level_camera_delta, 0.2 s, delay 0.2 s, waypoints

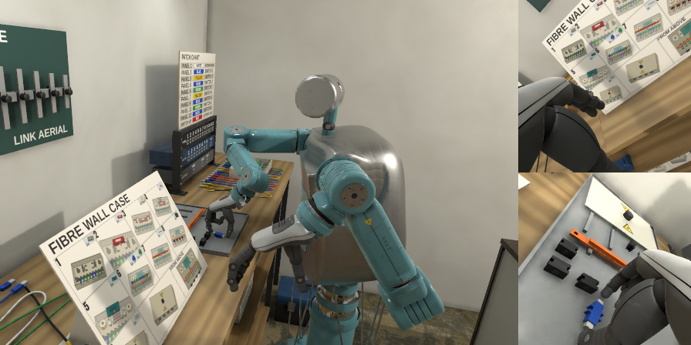R -84 547 1066, 0 100 0, -90 0 43, 32, tips 15 15 124, 15 79 125, 7 44 74. L 48 375 549, 0 100 0, 100 0 -3, 96, tips 15 12 123, 21 -106 124, 4 -106 125. Base. Camera 574, 2 30 95, 100 -8 0

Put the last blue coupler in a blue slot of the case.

R500505500500499500488t500507500i500494500m500500499 L500500500 B500500500
